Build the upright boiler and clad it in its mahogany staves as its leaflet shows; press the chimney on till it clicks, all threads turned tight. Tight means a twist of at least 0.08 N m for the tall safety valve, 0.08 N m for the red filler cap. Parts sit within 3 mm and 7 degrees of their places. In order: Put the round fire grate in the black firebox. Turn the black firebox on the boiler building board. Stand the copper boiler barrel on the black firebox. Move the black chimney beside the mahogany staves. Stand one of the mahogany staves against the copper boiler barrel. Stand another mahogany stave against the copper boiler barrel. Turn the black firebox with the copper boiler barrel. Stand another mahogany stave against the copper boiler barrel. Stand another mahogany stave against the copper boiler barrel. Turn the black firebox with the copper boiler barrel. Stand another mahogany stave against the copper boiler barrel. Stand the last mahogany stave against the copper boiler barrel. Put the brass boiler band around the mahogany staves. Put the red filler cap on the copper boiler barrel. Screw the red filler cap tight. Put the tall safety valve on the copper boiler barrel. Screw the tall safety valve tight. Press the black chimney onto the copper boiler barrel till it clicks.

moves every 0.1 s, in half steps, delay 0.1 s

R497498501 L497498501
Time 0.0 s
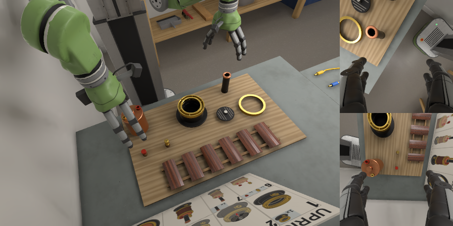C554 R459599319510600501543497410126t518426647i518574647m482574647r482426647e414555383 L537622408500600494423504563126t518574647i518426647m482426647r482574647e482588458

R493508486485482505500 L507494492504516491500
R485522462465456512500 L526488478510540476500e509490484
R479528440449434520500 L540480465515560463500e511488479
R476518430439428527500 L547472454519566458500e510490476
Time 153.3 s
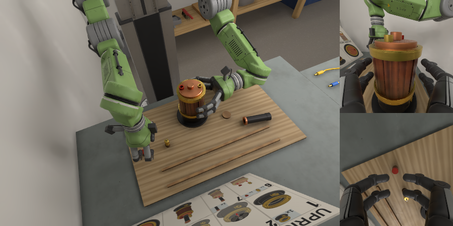C554 R463641317499600501496499600025t518479631i518521631m482521630r482479631e437583389 L503631356406504465465500594108t518562646i518438647m482438647r482562646e530591437

R499504502498492499500
hold
L499498502
R499498502
hold
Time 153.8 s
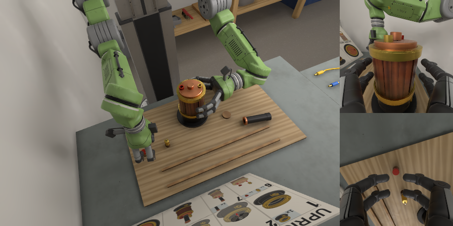C554 R463642317500600500491500600025t518479631i518521631m482521630r482479631e437584389 L502631356406504465465500594108t518562646i518438647m482438647r482562646e530591437

hold
hold
hold
L497498501
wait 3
R499508502e501488498 Lt500494500i500504500m500505500r500494500e506484490
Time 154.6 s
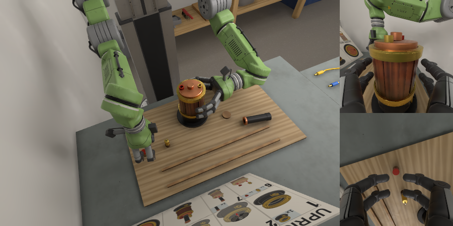C554 R463642317500600500491500600025t518479631i518521631m482521630r482479631e437584389 L502631355406504465465500594108t518562646i518438647m482438647r482562646e530591437

R499520502e500492500
R499530502 Li500504500m500505500r500494500
R499534502498498499500 Li500504500m500505500r500494500
R500524500 Li500504500m500505500r500494500
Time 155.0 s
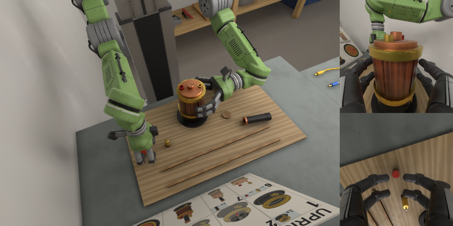C554 R463648317500600500490500600025t518479631i518521631m482521630r482479631e437584389 L502631355406504465465500594098t518556646i518442647m482444646r482555646e530589436

R499512502498500499500 Lt500499500i500504500m500505500r500494500
Lt500497500i500505500m500505500r500494500
R499500502 Lt500496500i500505500m500505500r500494500
Lt500496500i500505500m500501500r500494500
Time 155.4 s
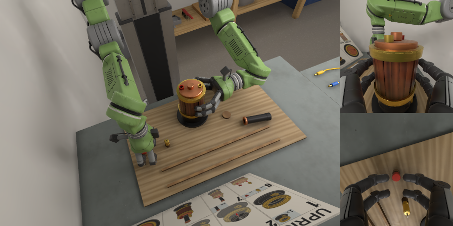C554 R463650317500600500490500600025t518479631i518521631m482521630r482479631e437585390 L502631355406504465465500594091t518554646i518447647m482448646r482549646e530589436

Lt500496500i500501500r500499500
Lt500496500i500499500
Rt500504500i500496500m500496500r500504500 Lt500496500
Rt500505500i500495500m500495500r500505500 Lt500497500
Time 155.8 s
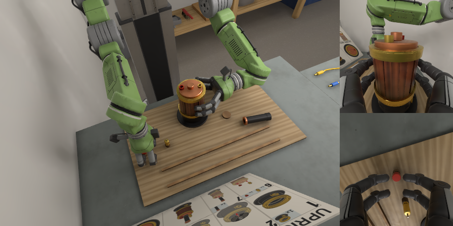C554 R463650317500600500490500600024t518480631i518520631m482520630r482479631e437585390 L502631355406504465465500594085t518549646i518447647m482447646r482548646e530589436

Ri500495500m500495500r500505500 Lt500497500
Rt500503500i500495500m500495500r500505500 Lt500494500i500513500m500513500r500487500
Rt500503500i500495500m500495500r500505500 Lt500481499i500532497m500532497r500469496
Ri500499500m500495500r500505500 Lt500469495i500548490m500549490r500454488
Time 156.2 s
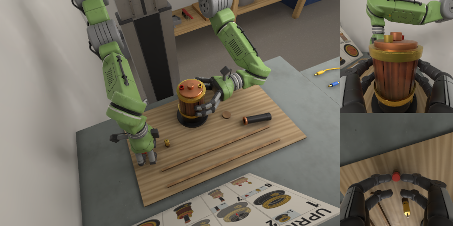C554 R463650317500600500490500600014t518485631i518515631m482514631r482486631e437585390 L502631355406504465465500594081t518546646i518449647m482449646r482546646e530589436

Rt500498499m500495500r500505500 Lt500468494i500548490m500550489r500452487
Ri500500499m500495500r500505500
Rm500495500r500505500
Rt500499500m500495500r500505500
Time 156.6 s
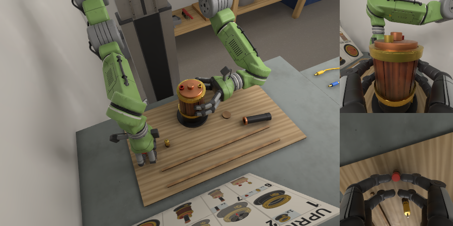C554 R463650317500600500490500600016t518483630i518515631m482508631r482491631e437585390 L502631355406504465465500594079t518545646i518450647m482450646r482545646e530589436

Rt500502500i500498499m500499499r500501499
Rt500505499i500494498m500496497r500504497
Rt500507498i500492497m500495496r500506496
hold
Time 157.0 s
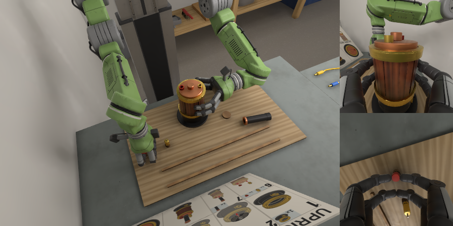C554 R463650317500600500490500600013t518485631i518514630m482506629r482494630e437585390 L502631355406504465465500594079t518545646i518450647m482450646r482545646e530589436

Ri500493497m500495498
hold
hold
R499496504
R499492504
